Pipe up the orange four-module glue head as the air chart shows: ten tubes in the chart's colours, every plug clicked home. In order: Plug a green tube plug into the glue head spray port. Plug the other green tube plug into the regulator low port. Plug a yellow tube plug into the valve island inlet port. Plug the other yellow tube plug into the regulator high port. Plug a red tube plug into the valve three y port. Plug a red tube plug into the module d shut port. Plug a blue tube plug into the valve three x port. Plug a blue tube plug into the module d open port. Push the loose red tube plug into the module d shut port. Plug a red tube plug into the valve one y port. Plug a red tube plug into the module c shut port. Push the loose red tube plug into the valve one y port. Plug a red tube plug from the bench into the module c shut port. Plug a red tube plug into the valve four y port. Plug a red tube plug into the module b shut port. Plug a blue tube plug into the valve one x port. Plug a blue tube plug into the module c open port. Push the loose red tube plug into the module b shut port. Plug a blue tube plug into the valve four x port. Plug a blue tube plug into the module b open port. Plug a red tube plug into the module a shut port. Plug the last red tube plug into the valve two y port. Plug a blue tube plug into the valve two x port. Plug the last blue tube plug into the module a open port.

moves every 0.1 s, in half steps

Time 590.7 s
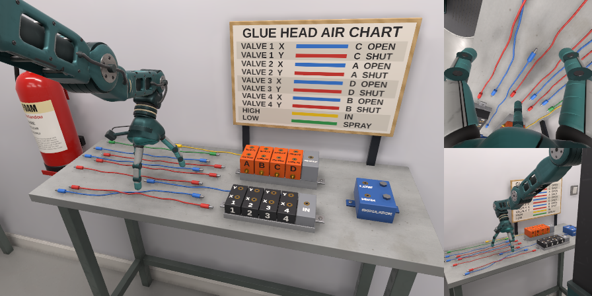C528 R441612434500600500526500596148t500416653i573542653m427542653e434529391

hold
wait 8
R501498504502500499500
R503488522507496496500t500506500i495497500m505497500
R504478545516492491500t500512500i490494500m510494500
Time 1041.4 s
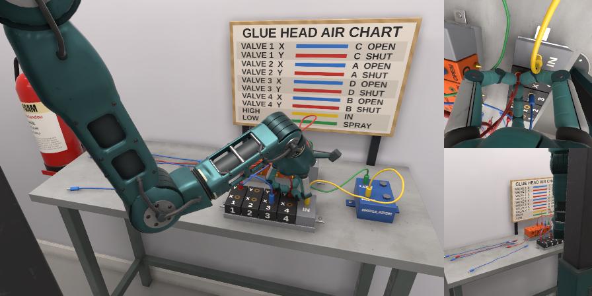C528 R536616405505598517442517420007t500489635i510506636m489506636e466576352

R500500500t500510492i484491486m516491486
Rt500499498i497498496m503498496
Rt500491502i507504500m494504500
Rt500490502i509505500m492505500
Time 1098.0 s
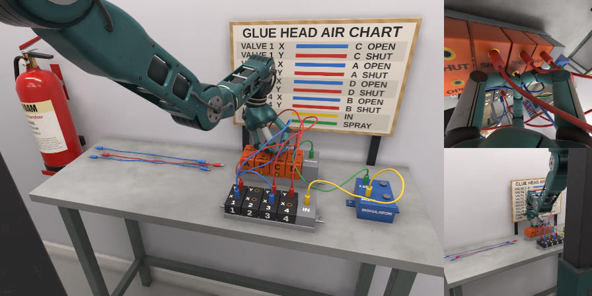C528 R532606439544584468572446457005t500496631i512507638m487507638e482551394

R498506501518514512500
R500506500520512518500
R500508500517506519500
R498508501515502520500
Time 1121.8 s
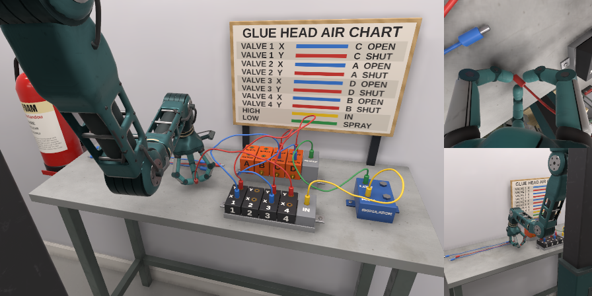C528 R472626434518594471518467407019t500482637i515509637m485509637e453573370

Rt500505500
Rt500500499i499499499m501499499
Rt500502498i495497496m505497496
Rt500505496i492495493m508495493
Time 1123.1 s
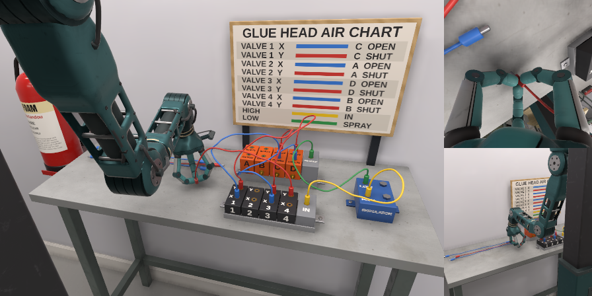C528 R472626434518594471518468407007t500491632i512507636m488507636e453573370

Ri489495492m511495492
Ri489495491m511495491
Ri489495491m512495491
Ri489495491m512495491
Ri489495491m512495491
Ri489496491m512495491
Ri488496491m512495491
Rt500498503i488496491m512495491
Ri488496491m512496491
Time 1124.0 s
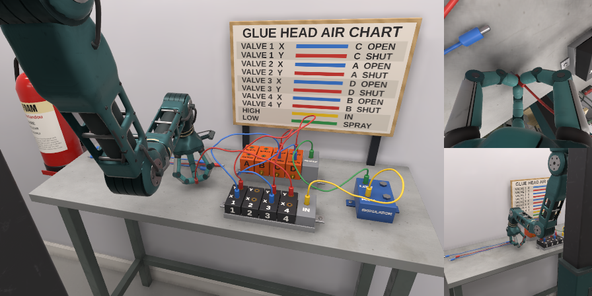C528 R472626434518594471518468407007t500491632i512507636m488507636e453573370

Ri488496491m512496491
R500496500i488496491m512496491
R500482500i488496491m512496491e500482500
R500464500i488496491m513496491e500464500
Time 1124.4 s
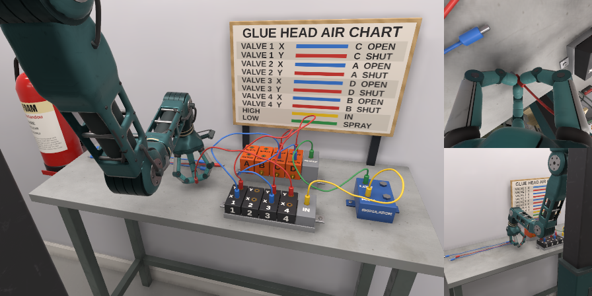C528 R472625434518594470518467407008t500489634i511507636m488507636e453572370

R500452500i488496490m513496490e501454502
R499448498i488496490m513496490e501456502
R500450500i488496490m513496490e501456502
R500460500i488496491m513496490e501456502
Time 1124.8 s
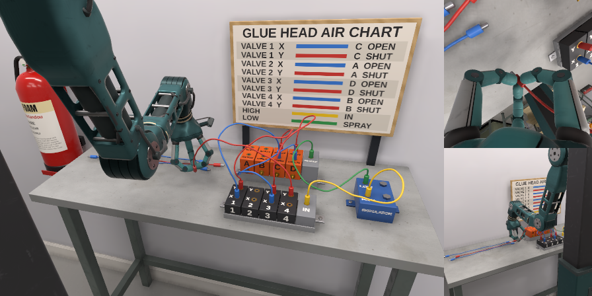C528 R472614434518594471518468407008t500489634i512507636m488507636e453563370

R500476500i488496491m513496490e500462500
Ri488496491m513496490
Ri488496491m513496490
Ri488496491m513496490
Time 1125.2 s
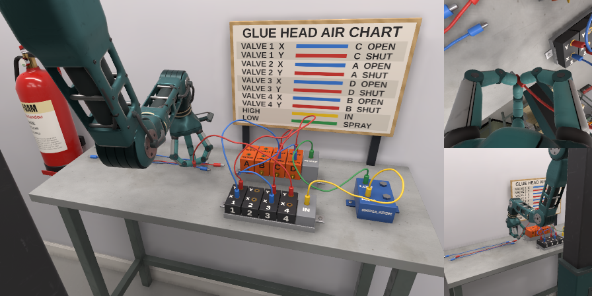C528 R472611434518594470518467407008t500489634i512507636m488507636e453558370

Ri487496491m513496490
Ri487496491m513496490
R502486499502498499500i487496491m513496490
R503462501506496498500t500499502i487497491m513496490
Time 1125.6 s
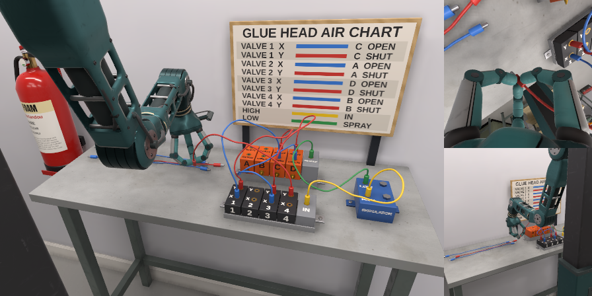C528 R472610434518594471518468407008t500489634i511507636m488507636e453558370

R508434503507488495500i487497491m513496490
R517410504506474489500i487497491m513496490
R532402510505464485500i487497491m513496490
R548406517501462482500i487497491m513496490
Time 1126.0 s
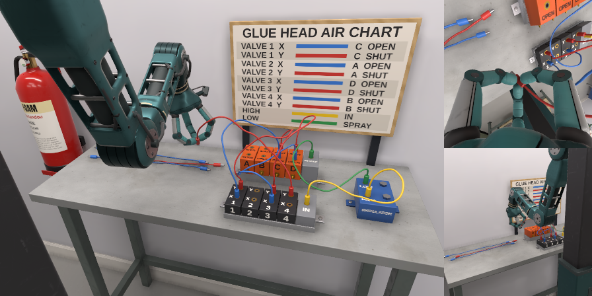C528 R477591436531593481534471411009t500489634i512507636m488507636e453558371

R564418523497460482500i487497491m513496490
R579432528492460482500i487497491m513496490
R589452532488460481500i487497491m513496490
R596472533485458480500i487497491m513496490
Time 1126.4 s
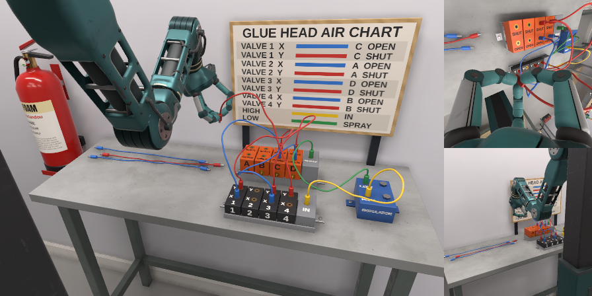C528 R494578442547587487554460426009t500489634i512507636m488507636e459554380

R601494534482458482500i487497490m513496489
R601514534480456482500i487497490m513496489
R596536532477456486500i487497490m513496489
R586556529476454489500i487497490m513496489
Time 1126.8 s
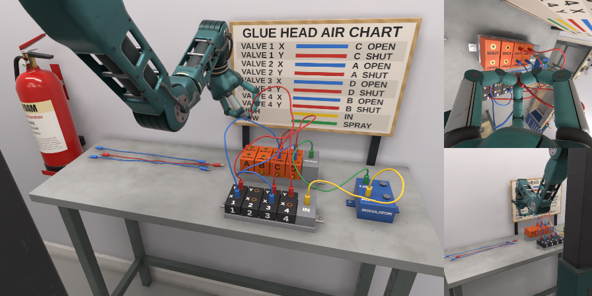C528 R515583449560580491568444452009t500489634i511507636m488507636e466548387

R571576524473452492500t500499502i487497490m513496489
R553592517472452496500t500505497i489494492m511494492
R532586510476462499500
R515564505482478503500
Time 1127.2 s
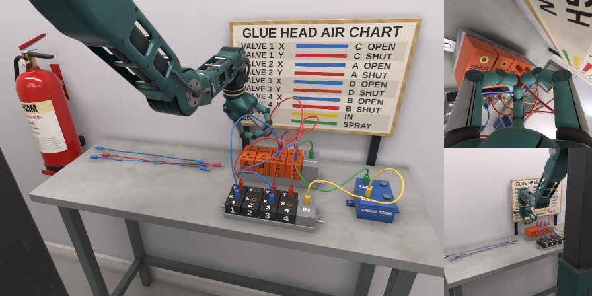C528 R525600452564577494576436485008t500491633i511507636m488507636e472543393

R503536503491492504500
R498514501496498502500
R497504499
hold
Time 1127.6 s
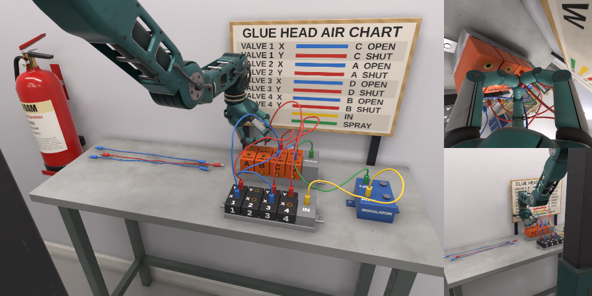C528 R525603452563577493577437488006t500492631i511507636m488507636e473540395

Rt500501501
hold
R500504500
R496510502502500499500
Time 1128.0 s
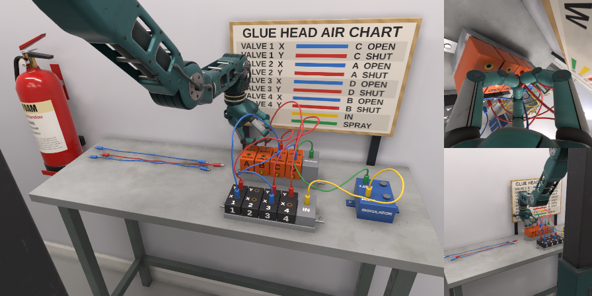C528 R525604452563577493577437488006t500492632i511507636m488507637e473540395

R496514502
R501512497
R505506496
R506504493
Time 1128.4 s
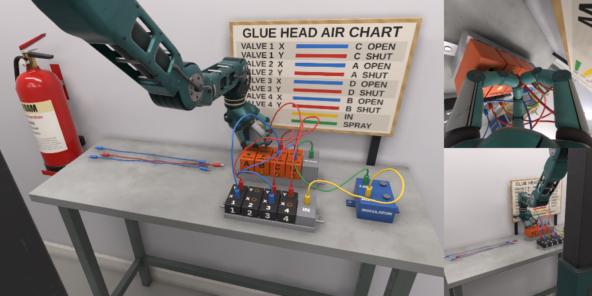C528 R525606452563577494576437488006t500492632i511507637m488507637e473540395

R506504493
R505504496
R503504497499500498500
R501504497
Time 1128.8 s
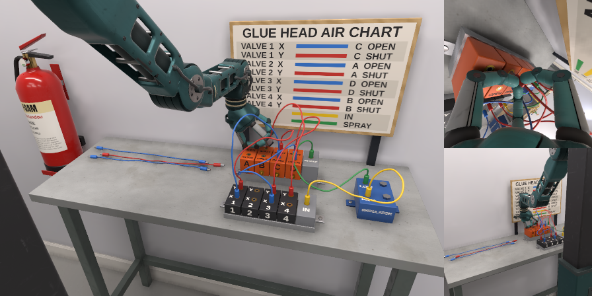C528 R526606451564577494576436488006t500493631i512507637m488507637e474541394

R499504498
R496504502
R494504502499500503500
R494502502500500506500
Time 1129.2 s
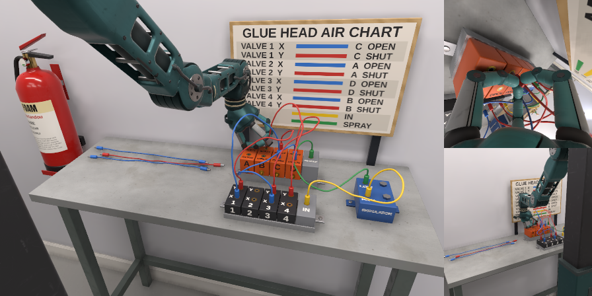C528 R525606452563577494576437488006t500493632i512507637m488507637e473541395

R494502502502500510500
R494504502501500513500
R494504502501500513500t500500501i488494491m512494491
R494506502501500513500i488494491m512494491
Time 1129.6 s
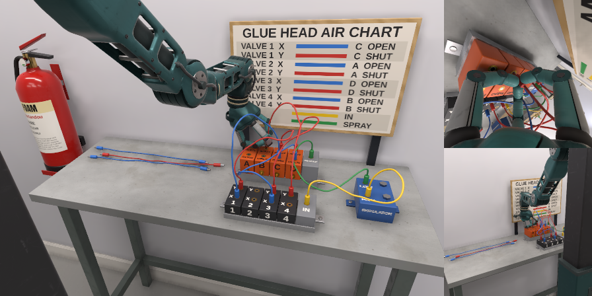C528 R525606452557582494581443487006t500493632i512507637m488507637e475539395

R496506502502500510500i488494491m512494491
R496506502500500506500i488494491m512494491
R496504502i488494491m512494491
Ri488494491m512494491
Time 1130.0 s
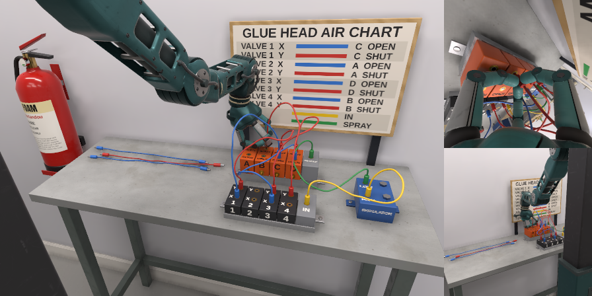C528 R525607452554584495583445487006t500492633i511507636m488507636e477538395

Ri488494492m512494492
Ri488495492m512494492
R496504502500498506500i488495492m512494492
R496506502498496516500i488495492m512494492
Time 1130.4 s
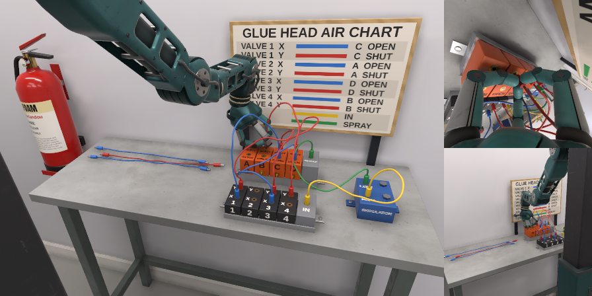C528 R524607452552585495584448487007t500492633i512507636m488507637e477538395

R496506502499494524500i488495492m512494492
R498504501502496525500t500501499
R496504502502498525500
R496504500502500525500
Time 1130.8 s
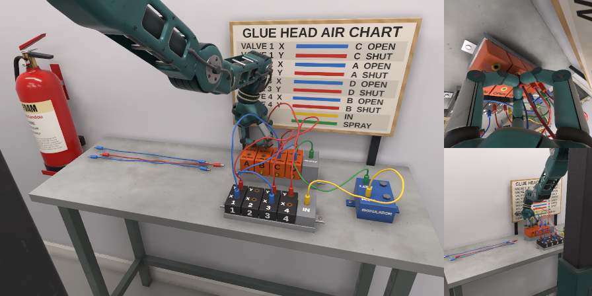C528 R524607452537593497592463489007t500492633i512507636m488507637e483533398

R496502500502500521500
hold
R496504502500500504500
hold
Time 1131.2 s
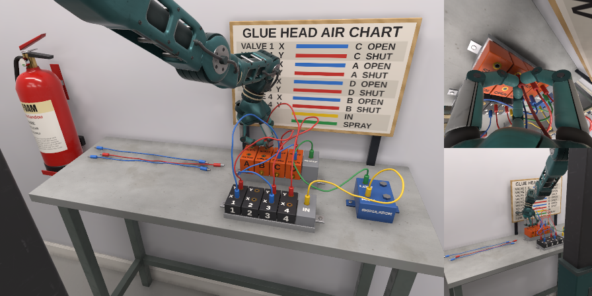C528 R524607452531595497594469489007t500492633i512507637m488507637e486529399

hold
hold
R497504499
R499504498
R499506498
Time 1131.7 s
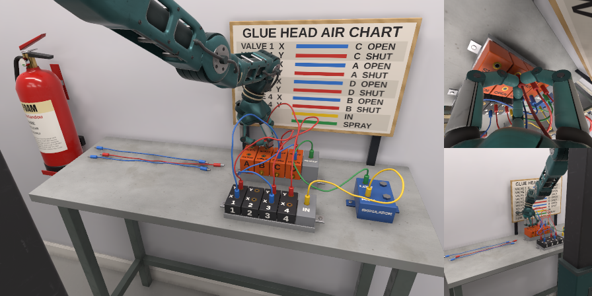C528 R524607452531595497594469489007t500492633i512507637m488507637e487529399

R501506497
hold
R499506498
hold
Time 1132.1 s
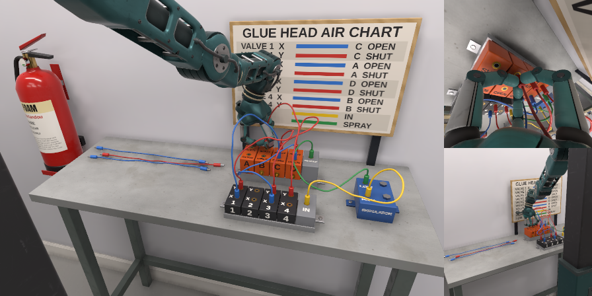C528 R524607452531595497594469489006t500492632i512507636m488507637e487528399

hold
Rt500504498i484491487m516491487
Rt500506496i482490484m519489484
R499510498i481489484
R499514498m519489483
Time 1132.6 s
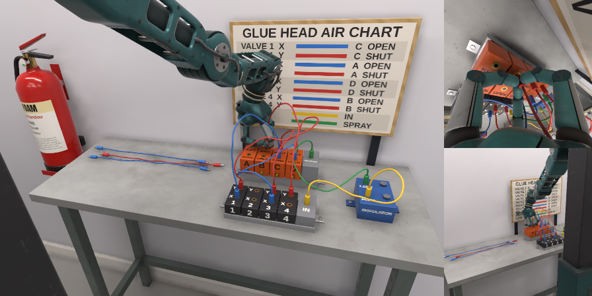C528 R524607452531595497594469489006t500493632i512507636m488507637e487528399

R497516497
R497518497
R497522497
R498524496
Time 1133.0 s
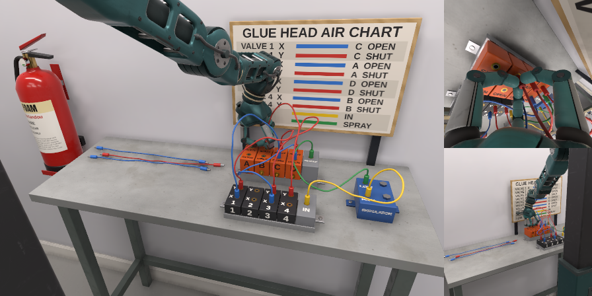C528 R524608452531595498594469488006t500493630i512507636m488507636e488526400

R498526496t500505499
R498526496t500505498m519489484
hold
R498524496
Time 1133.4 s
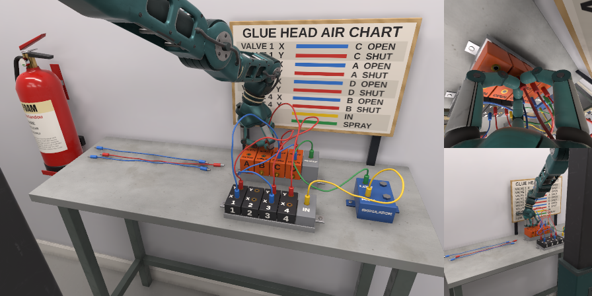C528 R524609452532595498594468488006t500494628i512507636m488507636e489524402

hold
hold
R497514497t500503501i486492489m515491489
R497508497t500501501i495497497m506497497
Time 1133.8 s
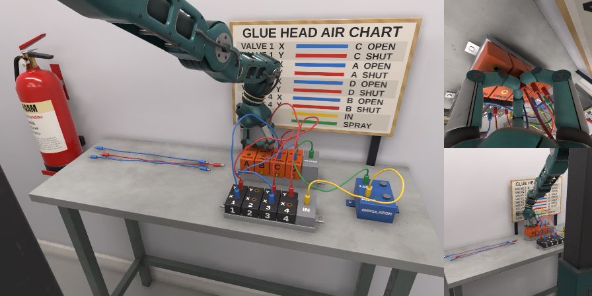C528 R524609452532595498594468489005t500494627i512507636m488507637e489524402

R497506497t500499500i501500500m499500500
Rt500498500
Rt500497500i502501500m498501500
Rt500497500i502501500m498501500
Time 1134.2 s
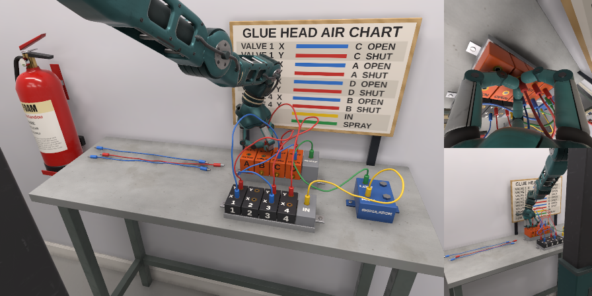C528 R524610452531595497594469489009t500492628i513508637m486508637e488527400

Ri502501500m497502500
Ri502501500m498501500
hold
hold
R500498500504506505500t500497504i501501500
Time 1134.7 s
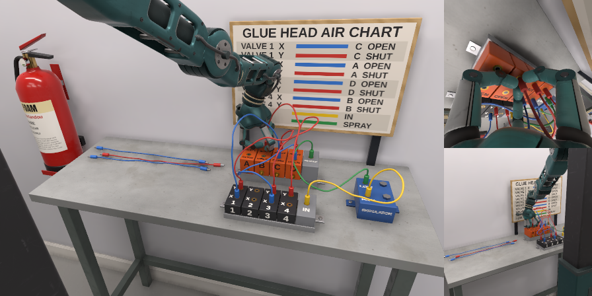C528 R524610451530595497595469489013t500491627i515509637m484509637e488527400

R502494499508512510500t500495505
R504492498511514511500t500494506
R502492499513514510500t500494505
R502492499512514512500
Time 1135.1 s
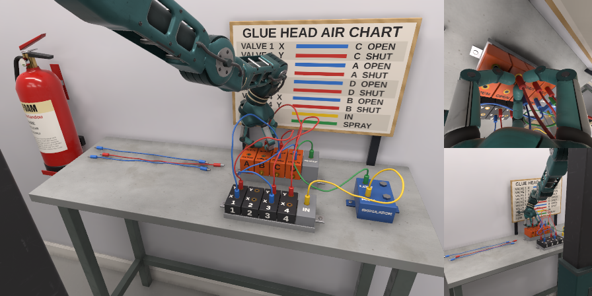C528 R524609452524597501595477478018t500485634i516509637m484509637e489530396

R502492499512514512500
R503490501511514511500t500498502
R502494499511514511500
R503492501511514511500t500499501
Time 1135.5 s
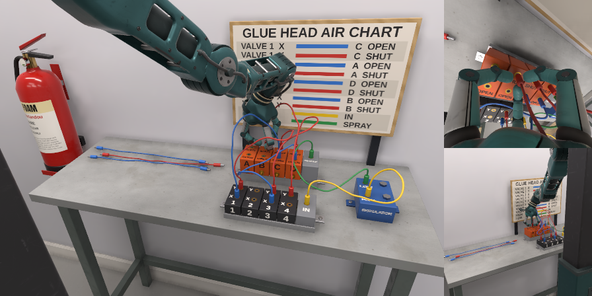C528 R524607452516598507594487467020t500482636i516509637m484509637e490533392

R504492498512514512500
R502492499512514512500
R502494499511512511500
R501496502507508506500
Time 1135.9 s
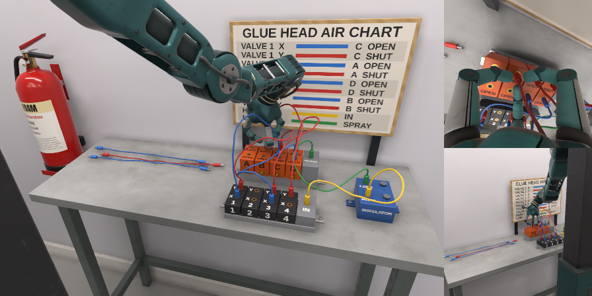C528 R525605452509599514591498458020t500482637i516509637m484509637e491535389

hold
R500500500
hold
Rt500503500i497498500m503498500
Rt500505500i495497500m505497500
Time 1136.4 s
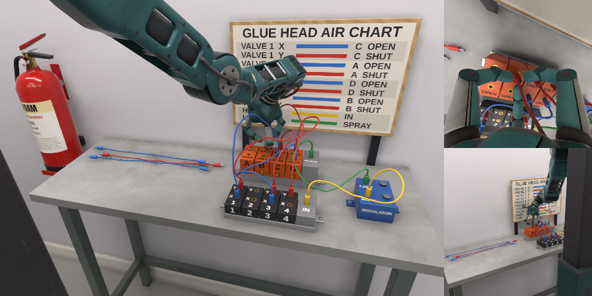C528 R525605452508599515590499456020t500482637i516509637m484509637e491535388

Rt500505500
Rt500505500i495497500m505497500
Rt500504500i495497500m505497500
Rt500502500i499500499m500500499
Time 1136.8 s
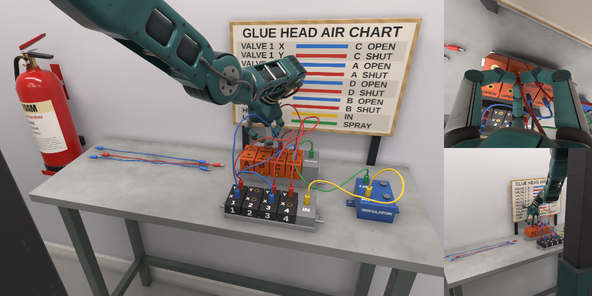C528 R525605452508599515590499456009t500488637i511506638m489506638e491535388

Rt500505496i493496494m508496494
Rt500510492i486492488m514492488
Rt500513490i481489484m519489484
R500504500i482490486
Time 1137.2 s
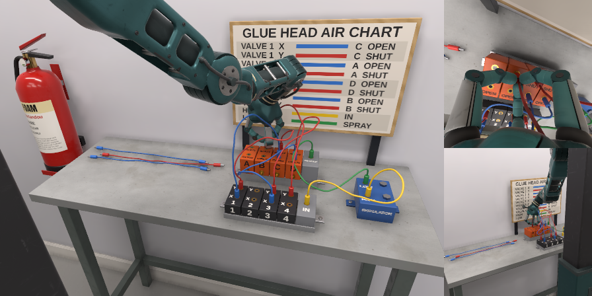C528 R525605452508599515590499456007t500489636i510506636m489506637e491535388

R500508500
R500514500
R498518501
R498522501500500500500
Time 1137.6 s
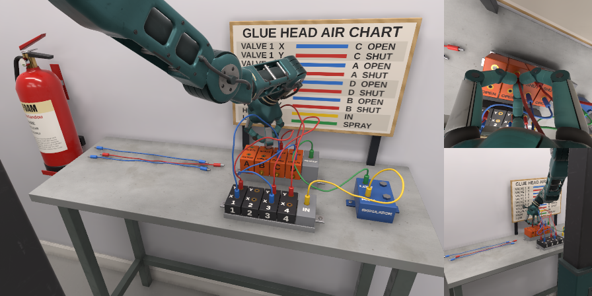C528 R525605452509598515590499456007t500489636i510506636m489506637e492535389

R498526501
R498526501
R500526500
R500530500
